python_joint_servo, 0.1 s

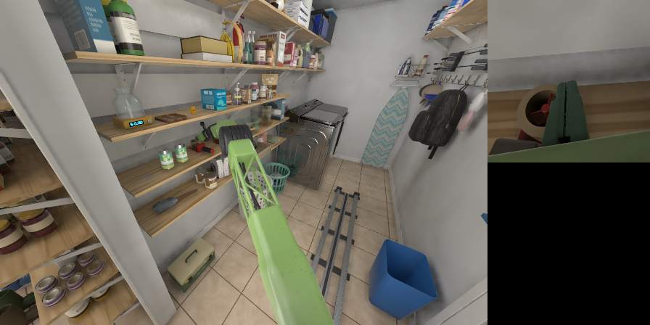R joints -9 58 50 74 33 84, 1267 324 348, 66 64 -40, 74 -66 16, 0. Torso joints 605. Base. Camera 28 178 782, 86 -16 -48, -18 -98 0
arm.servo_j([-0.160, 1.013, 0.866, 1.284, 0.580, 1.466])
arm.gripper.move(0.000)
torso.move(0.605)
base.move(0.000, 0.000, 0.000)

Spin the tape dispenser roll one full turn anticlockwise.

arm.servo_j([-0.176, 1.030, 0.835, 1.252, 0.567, 1.506])
